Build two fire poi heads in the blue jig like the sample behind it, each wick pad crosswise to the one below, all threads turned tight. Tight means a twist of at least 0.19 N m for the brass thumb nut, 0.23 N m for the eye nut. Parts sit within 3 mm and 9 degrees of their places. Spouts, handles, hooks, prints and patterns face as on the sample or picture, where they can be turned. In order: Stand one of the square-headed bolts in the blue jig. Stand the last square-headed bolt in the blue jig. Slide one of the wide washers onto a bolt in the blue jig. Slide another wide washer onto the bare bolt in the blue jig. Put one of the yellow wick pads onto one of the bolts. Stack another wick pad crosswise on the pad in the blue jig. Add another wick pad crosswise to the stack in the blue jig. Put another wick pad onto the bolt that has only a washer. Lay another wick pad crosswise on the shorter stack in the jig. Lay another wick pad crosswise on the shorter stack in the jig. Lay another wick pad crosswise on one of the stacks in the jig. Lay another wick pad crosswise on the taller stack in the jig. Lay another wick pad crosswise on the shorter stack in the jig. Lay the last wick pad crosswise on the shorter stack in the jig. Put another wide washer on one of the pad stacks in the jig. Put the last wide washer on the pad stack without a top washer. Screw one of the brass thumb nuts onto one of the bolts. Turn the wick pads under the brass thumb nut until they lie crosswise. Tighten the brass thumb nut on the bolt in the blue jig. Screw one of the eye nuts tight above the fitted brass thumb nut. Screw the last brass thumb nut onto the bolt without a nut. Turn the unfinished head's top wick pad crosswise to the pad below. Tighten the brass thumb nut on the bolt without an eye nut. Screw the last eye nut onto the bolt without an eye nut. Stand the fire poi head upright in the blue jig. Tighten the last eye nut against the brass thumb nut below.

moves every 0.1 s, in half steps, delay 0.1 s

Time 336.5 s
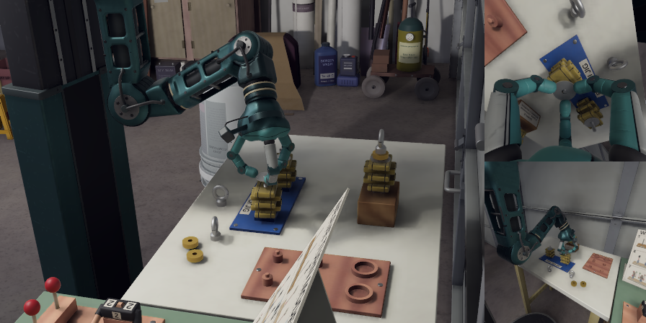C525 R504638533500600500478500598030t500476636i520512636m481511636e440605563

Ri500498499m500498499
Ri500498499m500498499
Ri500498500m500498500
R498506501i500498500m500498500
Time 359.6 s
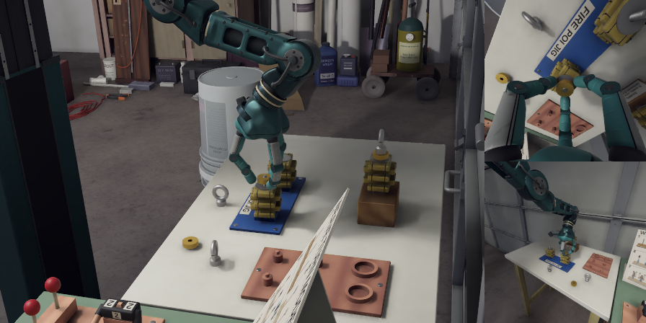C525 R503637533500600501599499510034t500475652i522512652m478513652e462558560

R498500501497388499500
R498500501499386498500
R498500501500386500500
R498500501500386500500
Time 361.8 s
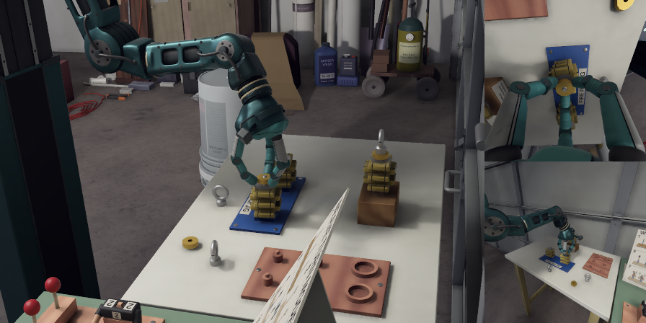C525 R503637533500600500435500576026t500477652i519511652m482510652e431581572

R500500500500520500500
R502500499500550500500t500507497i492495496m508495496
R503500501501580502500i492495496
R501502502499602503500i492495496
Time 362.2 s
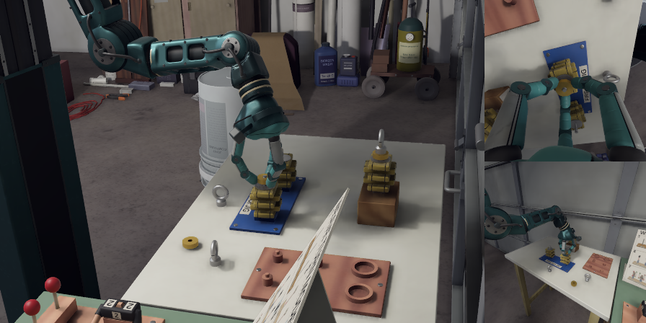C525 R503637533500600501455499590024t500479652i517510652m483510652e432580572

R501500502498616501500t500508497i491494496m509495496
R502500499500620500500t500509496i490493495m510494495
R502500499500620500500t500510496i488492494m511493494
R500500500501618502500i488492494m511493494
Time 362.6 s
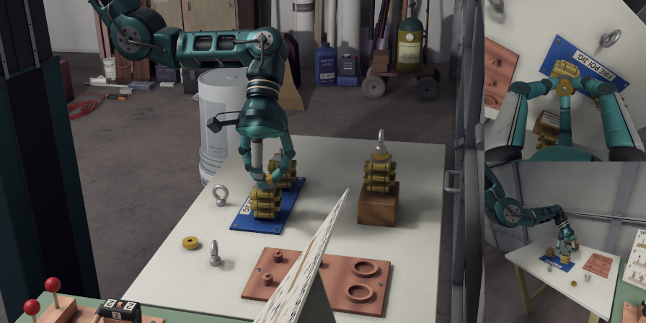C525 R503637533500600501537499593024t500479652i517510652m483510652e445574570

R500500500501618502500i489492494m511493494
R500500500500620500500i489492494m511493494
R499500498500620500500i489492494
R499500498501620502500
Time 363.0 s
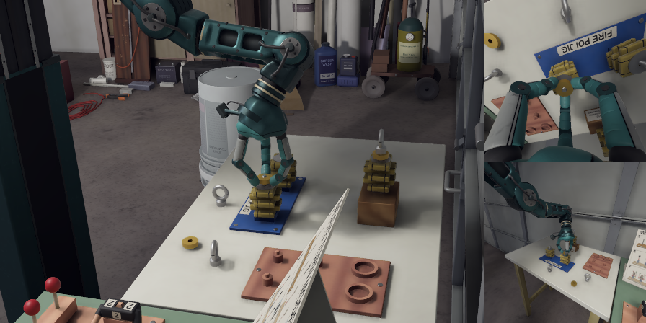C525 R503637533501600500595499532023t500479652i517510652m483510651e459563563

R499500498501618502500i489492494m510493495
R497500499501618502500i489492494m510493495
R497500499500620500500i489492494m510493495
R498500501500620500500i489492494m510493495
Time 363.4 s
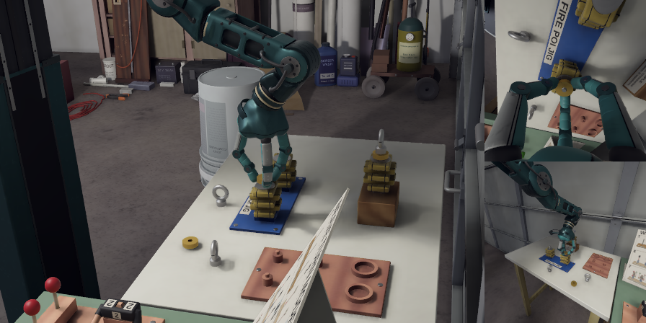C525 R504637533500600500586500448023t500479652i517510652m483510651e467550552

R498500501500618500500i489492494m510493494
R498500501500618500500i489492494m510492494
R498502501500620500500i489492494m510492494
R498502501502620499500i489492494m510492495
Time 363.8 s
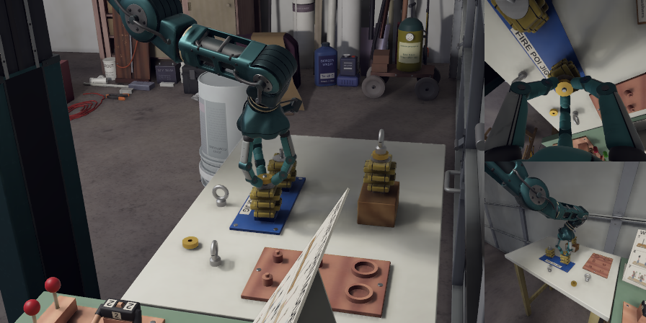C525 R503637533499600499516500401023t500479652i517510652m483510651e455561551

R498500501499620498500i490491494m510492495
R498500501499620498500t500511495i490491494m510492495
R498500501500620500500i490491494m510492494
R498500501500618500500i490491494m510492494
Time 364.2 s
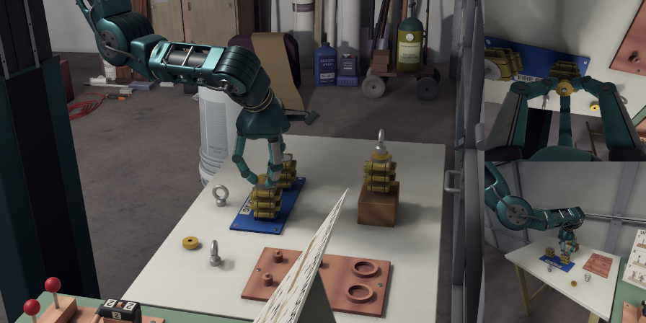C525 R503637533499600500434500425023t500479652i517510652m483510652e440573557

R499502503500616500500i490491494m510492494
R499500503497616499500i490491494m510492494
R501500502497604499500i490491494m510492494
R501500502497586499500i490491494m510492494
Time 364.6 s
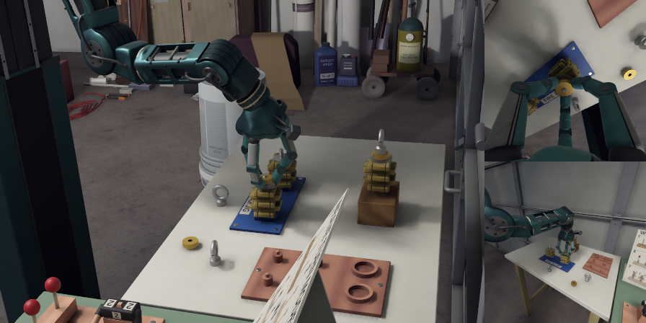C525 R503637533500600501400500499023t500479652i517510652m483510652e430580567

R502500499498556501500i490491494m510492494
R502500499500526500500i490491494m510492494
Ri490491494m510492494
Rt500508497i494493497m505494497
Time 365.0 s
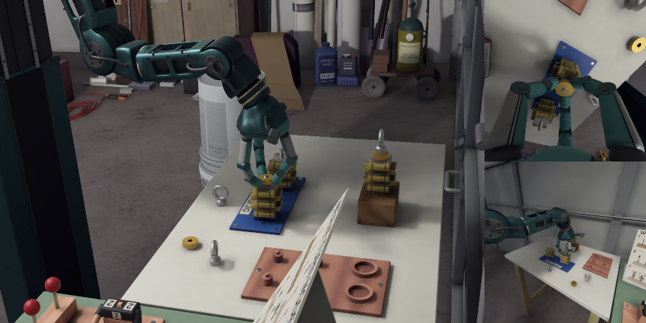C525 R503637533500600500406500533023t500479652i517510652m483510651e429581570

Ri494493497m505494497
Ri494493497m505494497
Rt500506498i496495498m504496498
R500500500500498500500t500502499i499498499m501499499
R498500501500496500500t500499500i501500500m499500500
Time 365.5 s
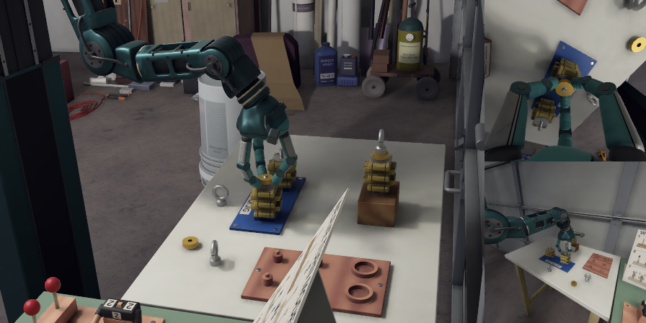C525 R503637533500600500405500533024t500479652i517510652m483510652e429581570

R498500501500490500500t500499500m499501500
R500500500500476500500t500498500i501501500m499501500
R500500500500442500500t500498500i502501500m498501500
R500502500501412502500
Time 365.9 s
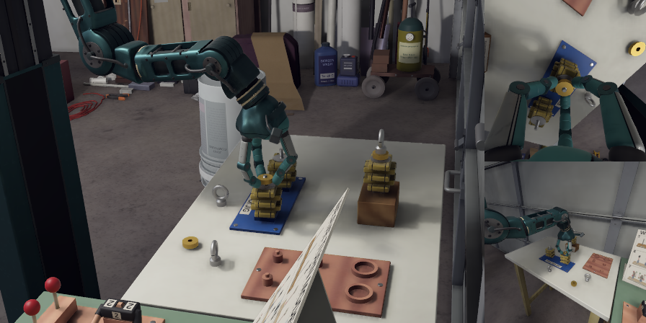C525 R503637533500600500403500524028t500477652i519511652m481511652e429581570

R502500499500394500500
R502500499500388500500
R501500497502384499500i501501500m499501500
R501498497502384499500
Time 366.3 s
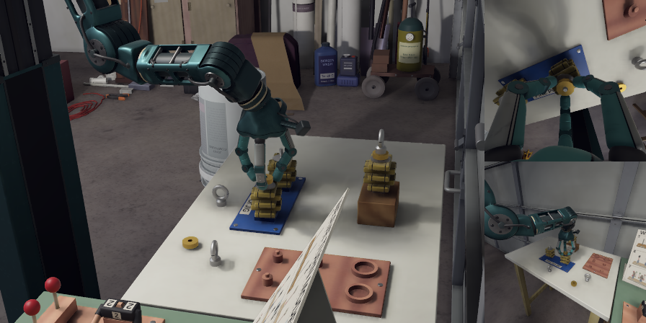C525 R503638533499600500411499454031t500475652i520512652m480512652e434578563

R502498499502384499500
R502500499500384500500
R502500499500384500500i501501500m499501500
R501498502500386500500t500499500
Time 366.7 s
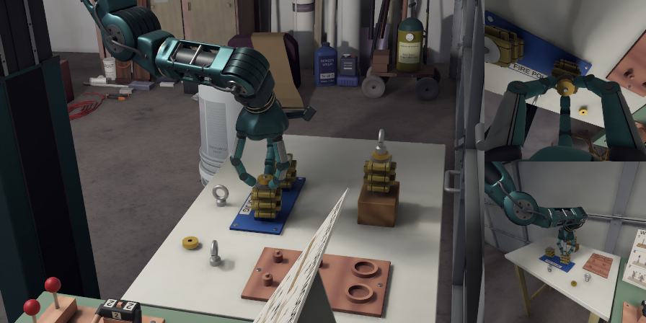C525 R503638533500600499486499401032t500475652i521512652m479512652e449566552

R501498502501386502500
R501500502501384502500
R501498502503384501500
R499500503502384499500
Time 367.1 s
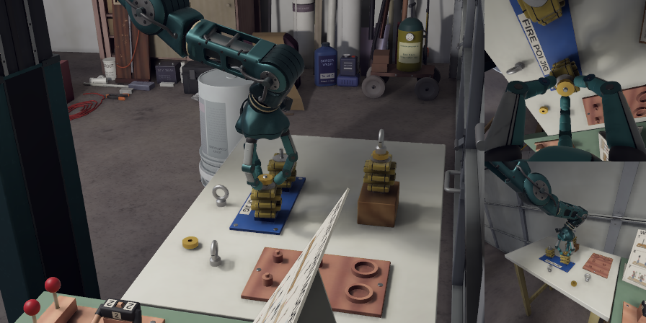C525 R503638533500600499556500417034t500474652i522513652m478513652e460555550

R499500503500384500500
R499500503498384501500
R501498502500384500500
R498502501500386500500
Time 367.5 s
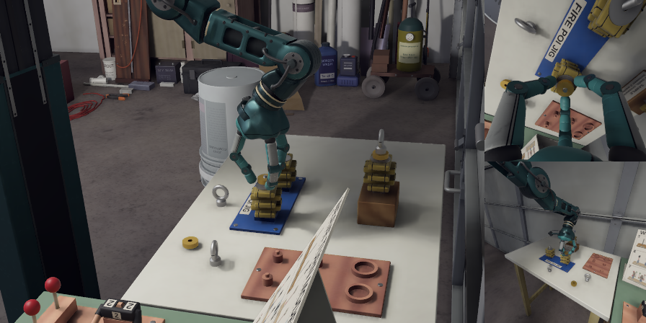C525 R504637533500600500599500488035t500474652i522513652m478513652e466553556

R498502501498386501500
R498500501498386501500
R498500501500384500500
R496500502500384500500
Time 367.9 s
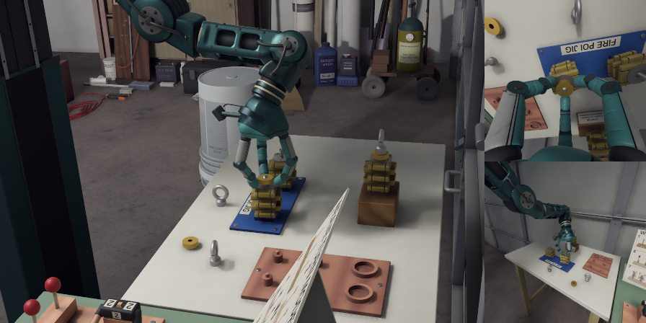C525 R504637533500600500576500565035t500474652i522513652m478513652e456566566

R496500502500384500500
R497500499500386500500
R499502498500386500500
R500502500499386498500
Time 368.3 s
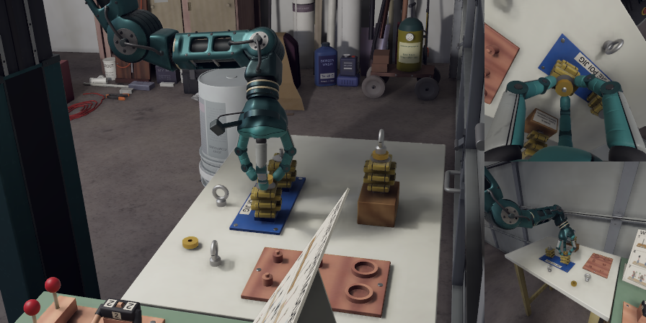C525 R503637533499600501491499600035t500474652i522513652m478513652e438578572

R500500500499400498500
R499500498499422498500
R499500498499456498500
R499500498500484500500
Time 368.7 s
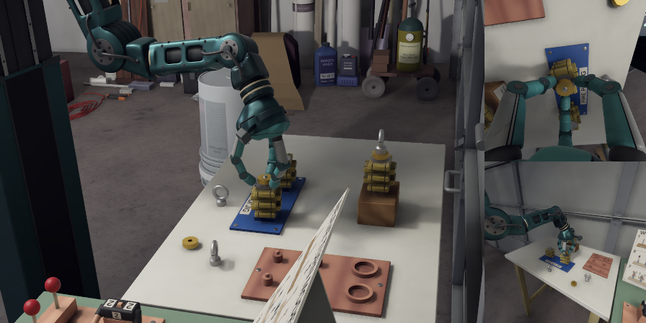C525 R503637533500600500435500576035t500474652i522513652m478513652e431580572

hold
R500500500
hold
hold
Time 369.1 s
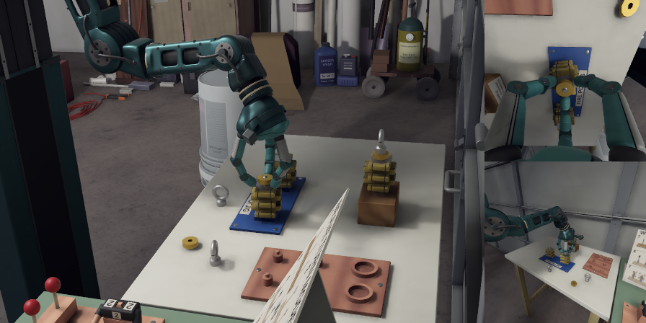C525 R503637533500600500430500571035t500474652i522513652m478513652e431581572

Rt500505500i496498500m503498500
hold
Ri496498500m503498500
Rt500499500i496498500m503498500
Ri496498500m504498500
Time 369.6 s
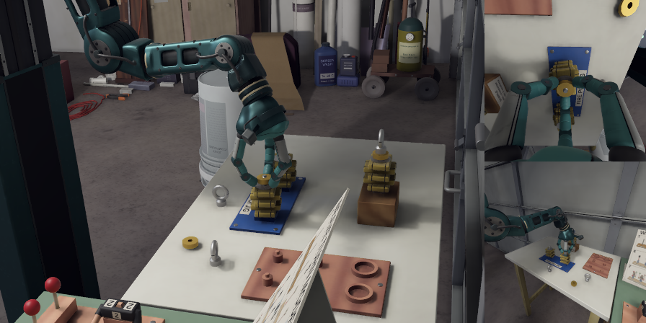C525 R503637533500600500430500572028t500478652i519511652m480511652e430581572

Rt500502499i498499499m501499499
Rt500507498i493496497m506497497
Rt500511496i488493493m511494494
R500500500500512500500t500511495i486492492m513492493
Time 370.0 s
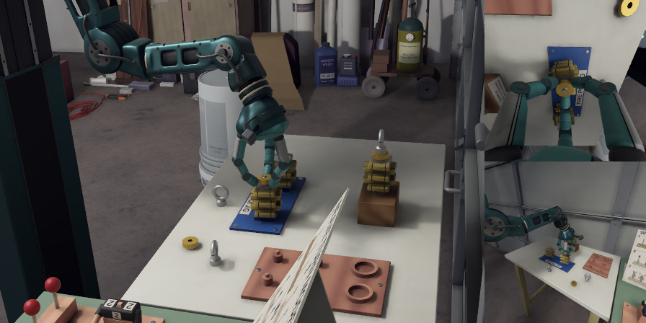C525 R503637533500600500430500572026t500478652i517510653m481511652e431581572

R501500502502538499500t500510496i487493493
R501500502502566499500
R501500502500590500500
R501500502498606501500i488494494
